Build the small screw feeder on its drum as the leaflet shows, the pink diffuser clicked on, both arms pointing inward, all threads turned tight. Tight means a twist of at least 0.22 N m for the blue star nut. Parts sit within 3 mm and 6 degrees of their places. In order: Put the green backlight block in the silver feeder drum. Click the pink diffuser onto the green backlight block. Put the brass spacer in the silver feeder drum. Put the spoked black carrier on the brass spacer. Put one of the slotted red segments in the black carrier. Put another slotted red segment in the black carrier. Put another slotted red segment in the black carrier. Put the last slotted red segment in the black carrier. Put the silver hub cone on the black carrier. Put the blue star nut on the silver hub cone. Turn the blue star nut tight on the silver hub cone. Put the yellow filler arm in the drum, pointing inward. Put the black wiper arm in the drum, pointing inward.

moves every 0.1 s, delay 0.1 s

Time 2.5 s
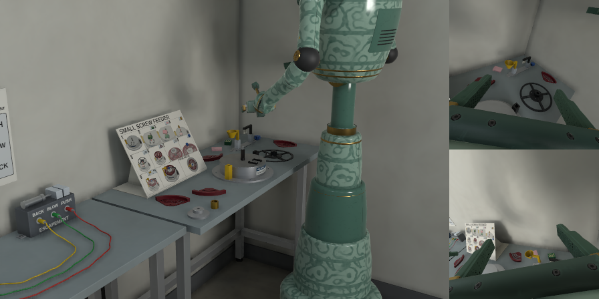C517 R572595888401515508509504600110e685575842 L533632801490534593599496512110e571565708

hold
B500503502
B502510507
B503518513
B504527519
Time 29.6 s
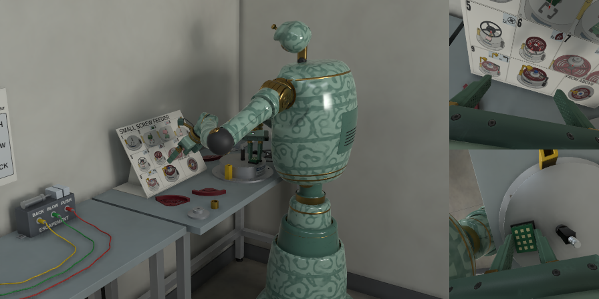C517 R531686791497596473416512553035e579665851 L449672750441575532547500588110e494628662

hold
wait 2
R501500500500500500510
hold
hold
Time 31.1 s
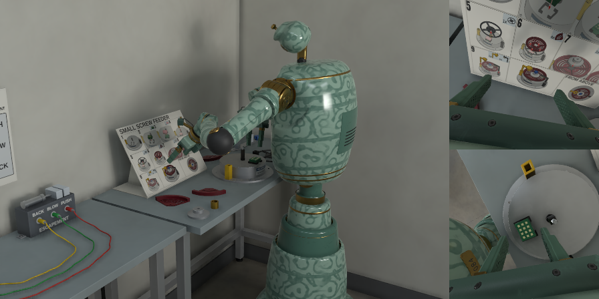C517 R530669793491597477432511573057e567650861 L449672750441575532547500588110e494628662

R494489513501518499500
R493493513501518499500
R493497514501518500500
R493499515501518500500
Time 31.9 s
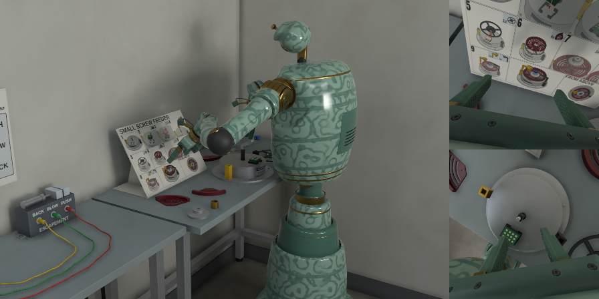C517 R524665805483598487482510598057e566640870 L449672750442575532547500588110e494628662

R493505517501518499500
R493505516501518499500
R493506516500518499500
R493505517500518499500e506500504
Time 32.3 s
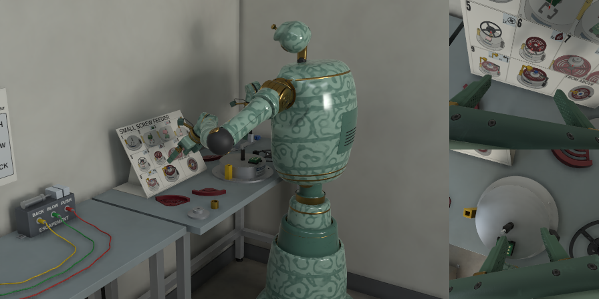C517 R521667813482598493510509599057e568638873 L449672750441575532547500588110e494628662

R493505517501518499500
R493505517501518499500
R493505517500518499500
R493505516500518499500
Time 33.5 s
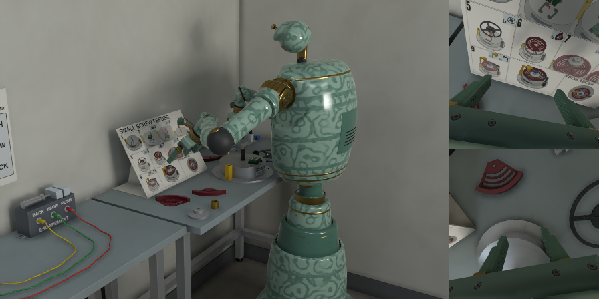C517 R511674835487599507581506559057e572635877 L449672750441575532547500588110e494628662

R494505516499518500500
R494505516500518500500
R494505516500518499500
R493505516499518499500
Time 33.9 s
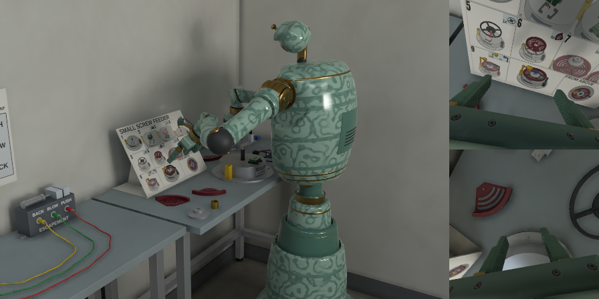C517 R508677842491599509594506534057e572634878 L449672750441575532547500588110e494628662

R493505516499518500500e500502499
R494505516499518500500
R494505515499518499500
R493505515500518499500
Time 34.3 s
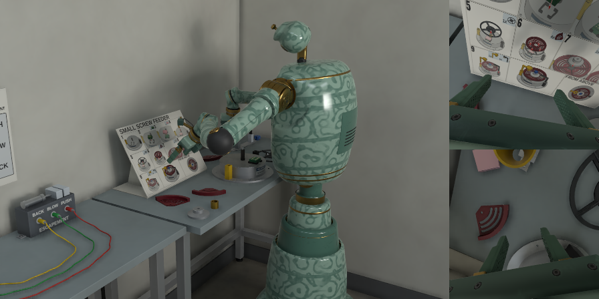C517 R505680849494599509600505507057e572634878 L449672750441575532547500588110e494628662

R493505515500518500500
R494505516499518500500
R494504516499518500500
R493504516499518500500
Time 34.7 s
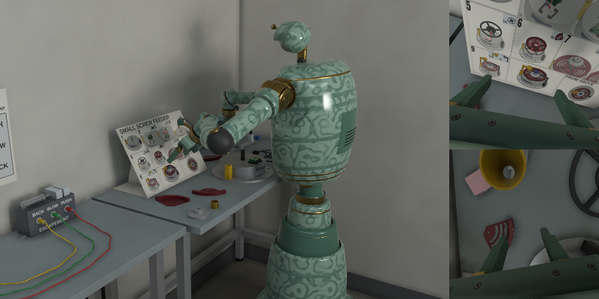C517 R502682856498600508598503479057e570633878 L449672750441575532547500588110e494628662

R493505515499518501500
R494505515499518501500
R494505515499518500500
R493505515499518500500
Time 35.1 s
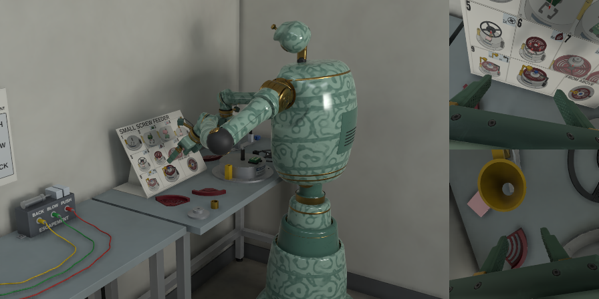C517 R499684863500600507588503453057e569632877 L449672750441575532547500588110e494628662

R493505515499518501500
R493505516500518501500
R493505516500518500500
R493505515499518501500
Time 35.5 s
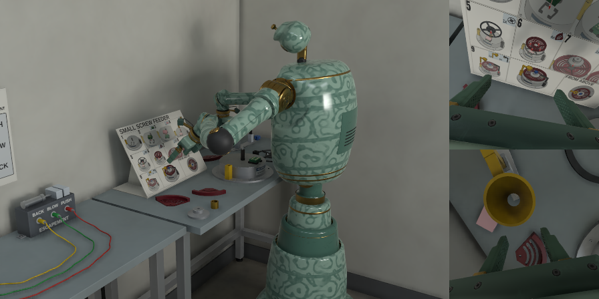C517 R496687870502600505572502430057e567632876 L449672750441575532547500588110e494628662

R493505515499518501500
R493505515499518501500
R493504515500518501500
R493504515500518501500
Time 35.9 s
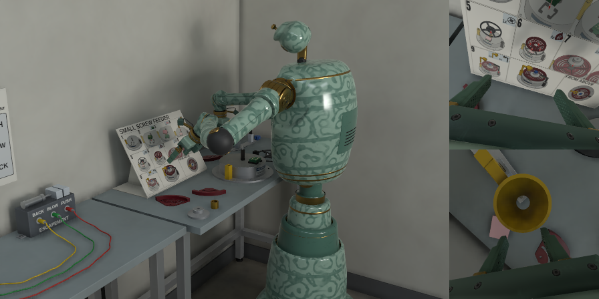C517 R493689876502600502549501413057e564631874 L449672750441575532547500588110e494628662

R493505515499518501500
R493505515499518502500
R493504515500517502500
R493504514500516501500
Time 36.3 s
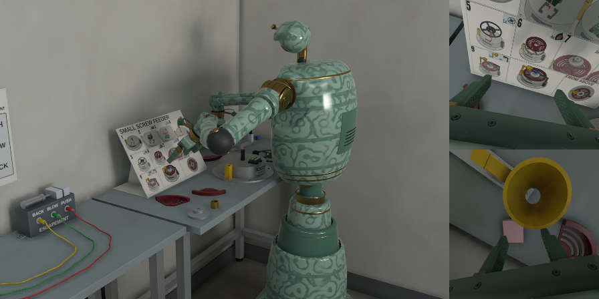C517 R490692883501600500523500403057e560630872 L449672750441575532547500588110e494628662

R494504512500514501500
R497502507500508501500
hold
hold
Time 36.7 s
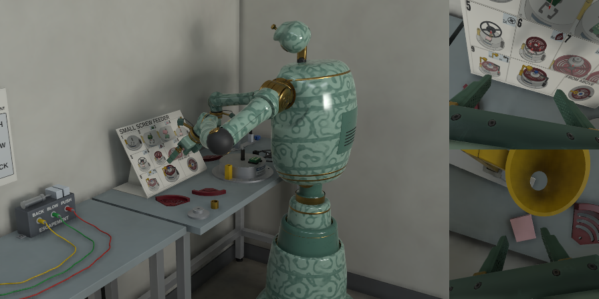C517 R487694888500600499504499400057e556628869 L449672750441575532547500588110e494628662

R500499500501500500500
hold
hold
R501511500
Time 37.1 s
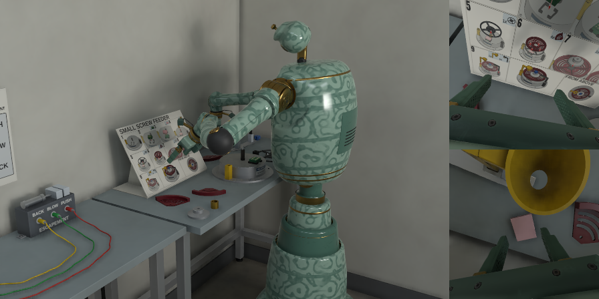C517 R487693888500600500504500400057e556628869 L449672750441575532547500588110e494628662

R501521500499499501500
R501523499
R500520500
R500511500
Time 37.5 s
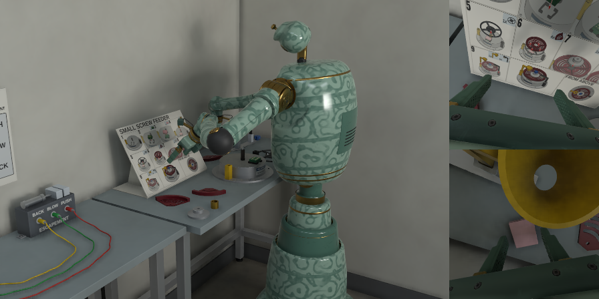C517 R487701888500600499505499400057e555630866 L449672750441575532547500588110e494628662

R500503500
hold
R501500500500500500460
R500499499500500500460
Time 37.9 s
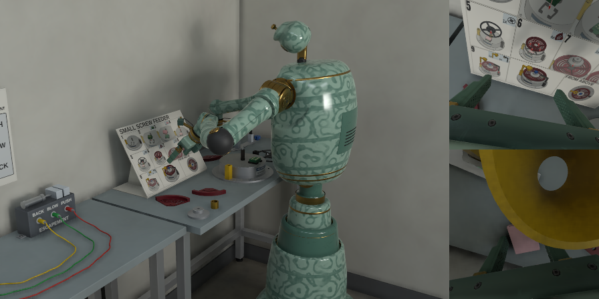C517 R487704888499600499505499400057e553631864 L449672750441575532547500588110e494628662

R500499500500500500460
hold
hold
hold
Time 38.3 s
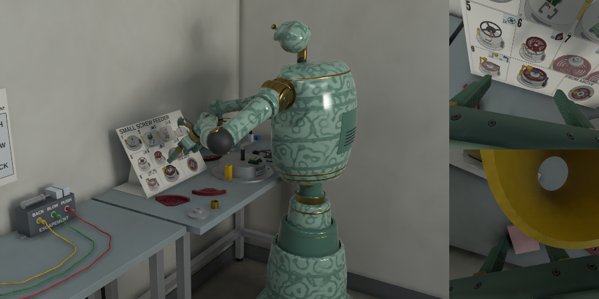C517 R487704888500600499505499400057e553631864 L449672750441575532547500588110e494628662

R500499499500500500460
R501499499500500500490
R501500500500500500490
R501500501500500500490
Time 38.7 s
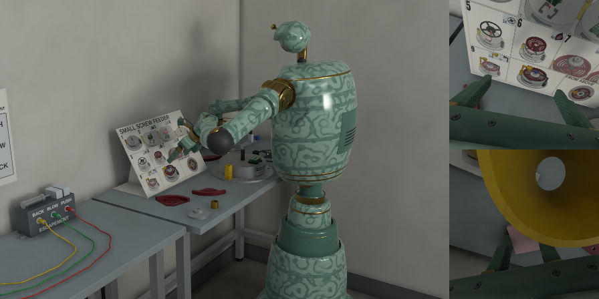C517 R487704888500600499505499400042e554631864 L449672750441575532547500588110e494628662

hold
hold
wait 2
R500487497500499500500
R501474493500498500500
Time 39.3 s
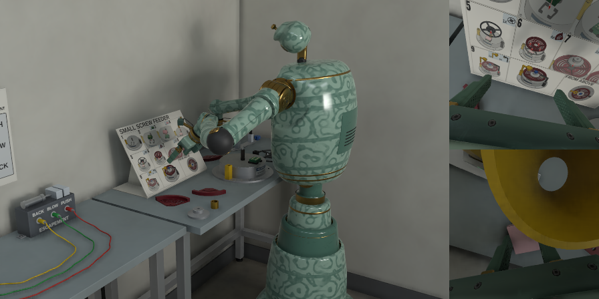C517 R487703888500600499505499400042e554631864 L449672750441575532547500588110e494628662

R505469479500495500500
R508469464500491500500
R510473454500489499500
R511476450499488499500
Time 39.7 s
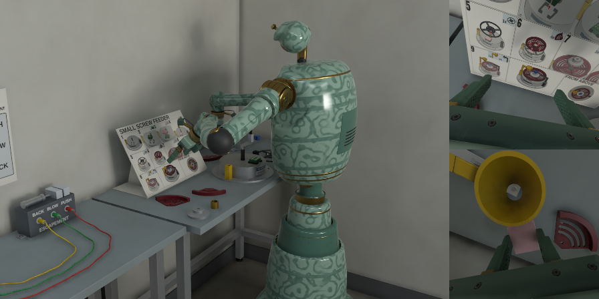C517 R489690877498600501515501401042e562632872 L449672750441575532547500588110e494628662

R511477450499488499500
R511478450499488499500
R512478449499487499500
R514478449499487499500
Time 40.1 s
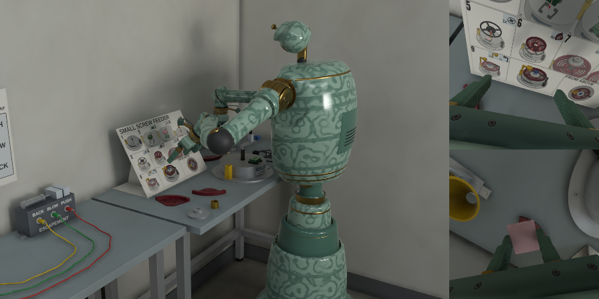C517 R494680855498600500532501405042e564631874 L449672750441575532547500588110e494628662

R518480450499487499500
R521481451499487499500
R524483452499487499500
R527484453500488499500
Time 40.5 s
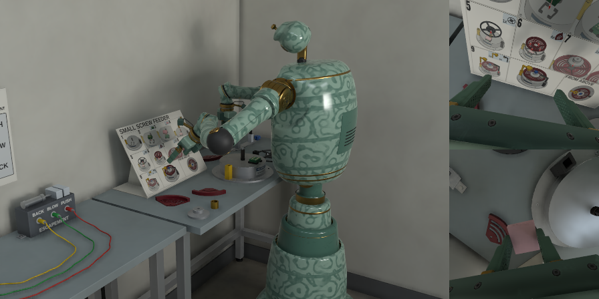C517 R502671834499600500550500413042e562628874 L449672750441575532547500588110e494628662

R530486454500488499500
R532487455499487499500
R534489455499487499500e486492490
R534491455500487499500e483494486
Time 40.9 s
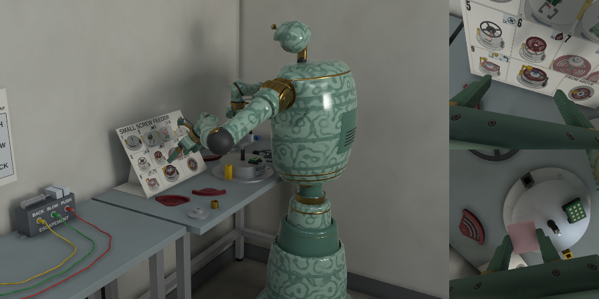C517 R514666814499600499565501424042e558623873 L449672750441575532547500588110e494628662

R533496456500487499500e482498482
R532505457500487499500e483504478
R527521465499488499500e491520479
R519534476499490499500e502534482
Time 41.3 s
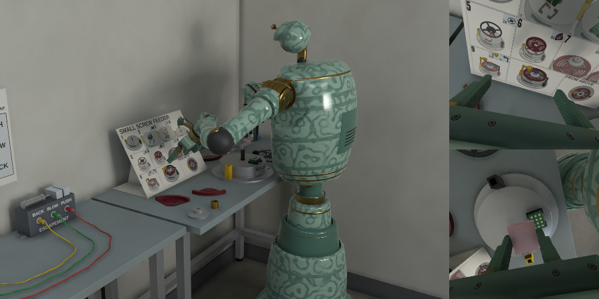C517 R528666796499600500579500438042e550622865 L449671750441575532547500588110e494628662

R510536488499493500500
R504529496500496501500
R502516499
hold
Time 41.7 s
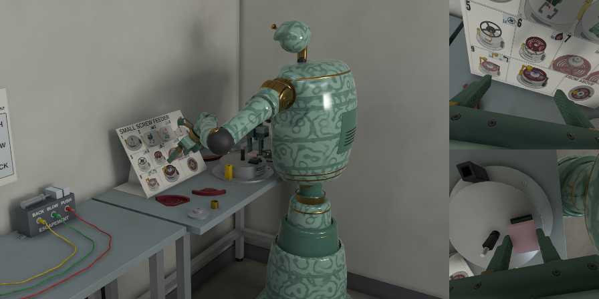C517 R532680791500600499584500445042e553635860 L449672750441575532547500588110e494628662

hold
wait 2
R500500500
R500502500
R499504500500499500500
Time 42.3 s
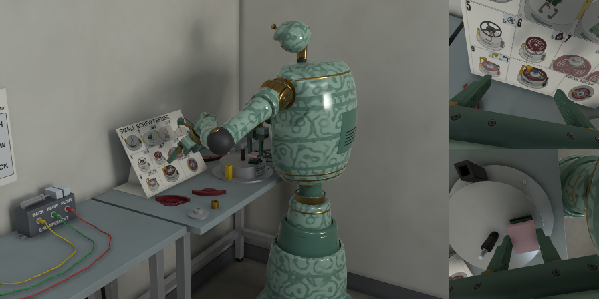C517 R532681791500600499584500445042e553636860 L449672750441575532547500588110e494628662

R500504500
R500504500
R500505500
R500505500
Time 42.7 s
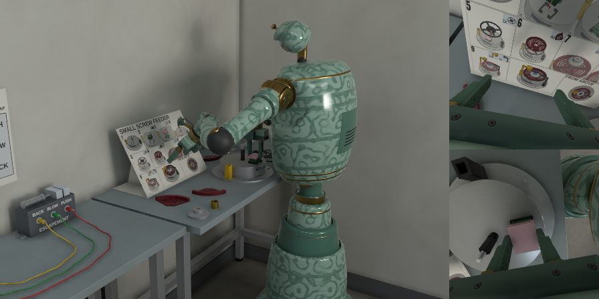C517 R531683791500600500584500446042e554637859 L449672750441575532547500588110e494628662

R501504500
R501504500
R501505500
R501507500
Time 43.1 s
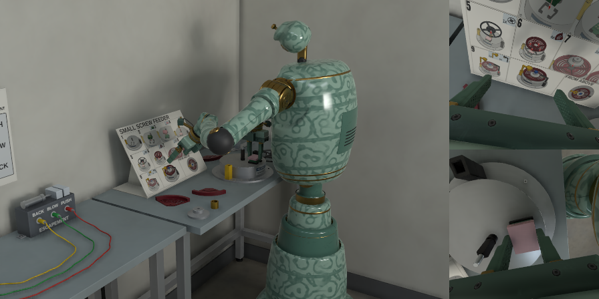C517 R532684791500600500584500446042e555639859 L449671750441575532547500588110e494628662

R500509500
R500509500e508513499
R501509501e508513499
R501510501e507510500
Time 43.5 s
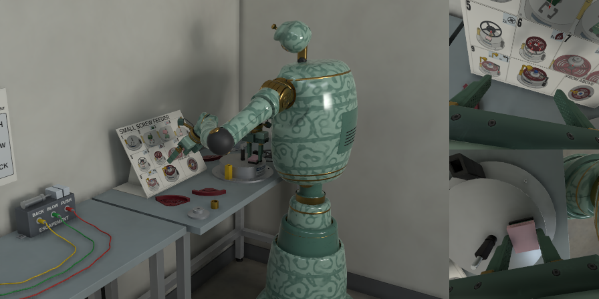C517 R531686791499600499584500446043e556640859 L449672750441575532547500588110e494628662

hold
hold
R500505500
R500502500
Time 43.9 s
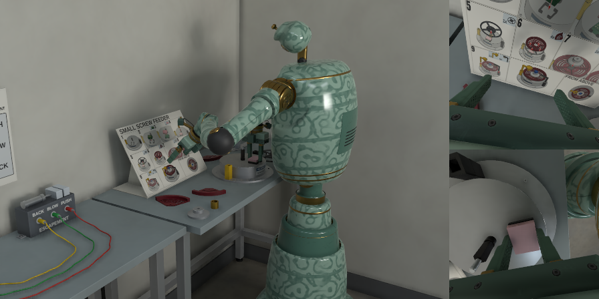C517 R532686791499600499584500446042e557642859 L449671750441575532547500588110e494628662

R500501500
R500500500
hold
hold
R500500500500500500510
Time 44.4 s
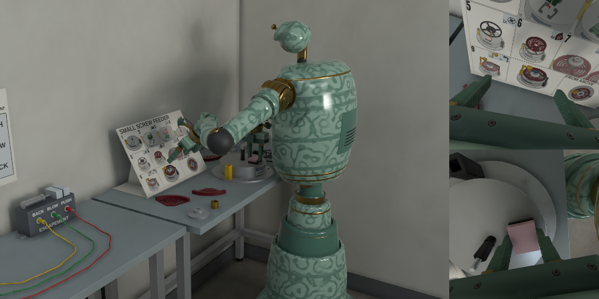C517 R532686791500600499584500446042e556641859 L449672750441575532547500588110e494628662

hold
hold
R501500500
R501493501
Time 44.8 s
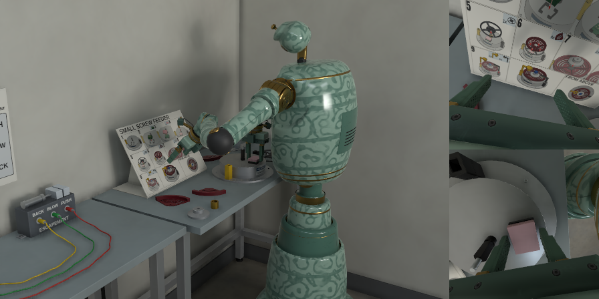C517 R531686791500600499584500446052e556641859 L449672750441575532547500588110e494628662

R501481503501499499500
R500476511502495498500
R499480522505489497500
R500488531507486496500e501482514
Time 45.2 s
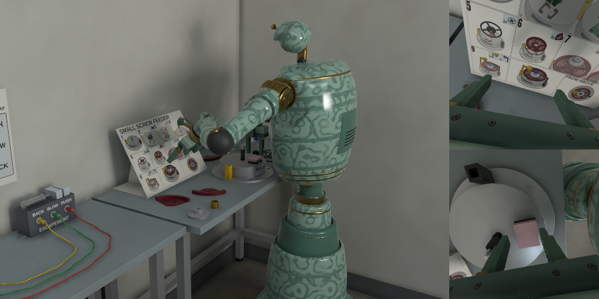C517 R532679795501600502587500451052e553635861 L449672750441575532547500588110e494628662

R500495534508485496500e506489514
R500499535509484497518
R499501535509484498500
R499501535509484498500
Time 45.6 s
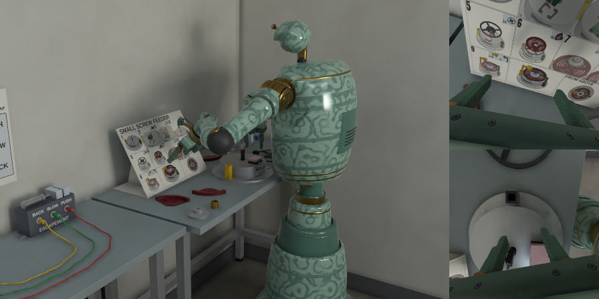C517 R531677810504599515596500473070e555629868 L449672750441575532547500588110e494628662

R499500535510484498500
R498500534510484499500
R498500534509484500500
R498500535509484500500e514495514
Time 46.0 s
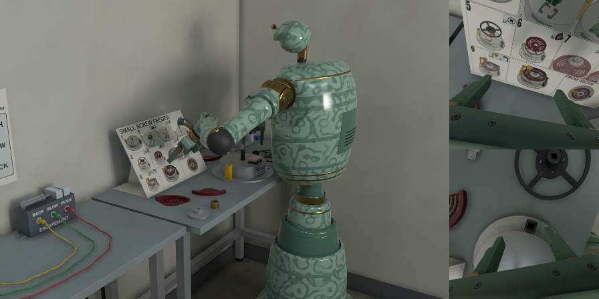C517 R531677825501596529600500497070e560625874 L449672750441575532547500588110e494628662

R498500535510485501500e514491515
R497500534509485501500e517493515
R497499533509484502500e523502514
R497499533509484503500
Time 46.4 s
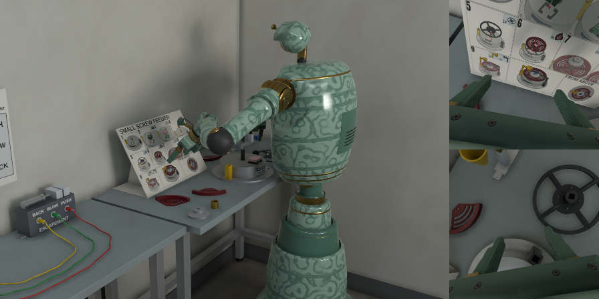C517 R529677840491591541598500521070e567623880 L449672750441575532547500588110e494628662

R497500533509484503500
R497500534509484503500
R496500533508484504500
R496500533508484505500
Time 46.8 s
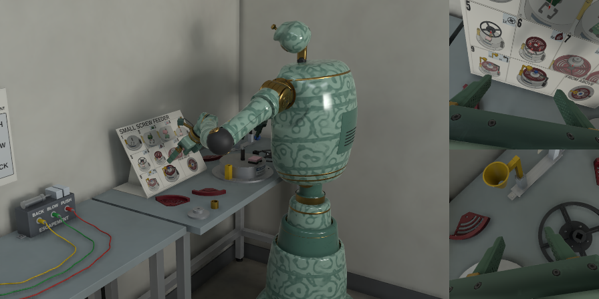C517 R528677855477584548590499544070e582628886 L449672750442575532547500588110e494628662

R496500532508484506500e543503509
R496499532507484506500e542495509
R496499531507484507500
R496498528506485507500
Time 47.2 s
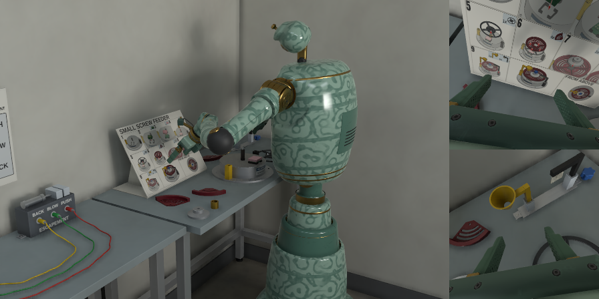C517 R526677869459576550577499564070e600629890 L449671750441575532547500588110e494628662

R497498524505487506500
R498499516503491504500
R499500506501496502500
hold
